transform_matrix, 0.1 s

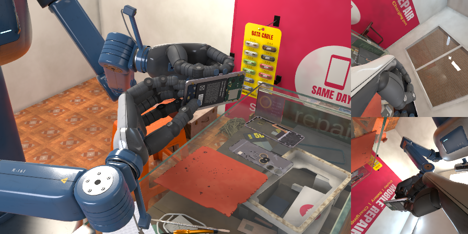R 847 45 228, 33 91 26, -94 34 0, 1, tips 21 54 177, 30 76 177, 6 76 178, -18 75 173, -39 75 155. L 880 121 275, 94 -35 2, -35 -93 11, 0, tips 25 -53 155, 26 -79 156, 9 -64 92, -14 -60 81, -31 -59 74. Camera 1224 -500 603, -51 68 -53, 80 60 1
right matrix: 0.092 -0.939 0.330 0.847 0.238 0.343 0.909 0.045 -0.967 -0.005 0.255 0.228; gripper: 0.001; thumb: 0.021 0.054 0.177; index: 0.030 0.076 0.177; middle: 0.006 0.076 0.178; ring: -0.018 0.075 0.173; little: -0.039 0.075 0.155
left matrix: 0.023 -0.351 0.936 0.880 0.108 -0.930 -0.352 0.121 0.994 0.110 0.017 0.275; gripper: 0.000; thumb: 0.025 -0.053 0.155; index: 0.026 -0.079 0.156; middle: 0.009 -0.064 0.092; ring: -0.014 -0.060 0.081; little: -0.031 -0.059 0.074

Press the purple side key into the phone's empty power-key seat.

right matrix: 0.093 -0.939 0.330 0.847 0.242 0.343 0.908 0.045 -0.966 -0.005 0.259 0.229; gripper: 0.000; thumb: 0.021 0.080 0.167; index: 0.029 0.060 0.170; middle: 0.006 0.069 0.175; ring: -0.018 0.072 0.172
left matrix: 0.026 -0.335 0.942 0.879 0.117 -0.935 -0.336 0.121 0.993 0.118 0.015 0.276; thumb: 0.026 -0.057 0.153; index: 0.027 -0.075 0.155; ring: -0.015 -0.059 0.081; little: -0.030 -0.058 0.075
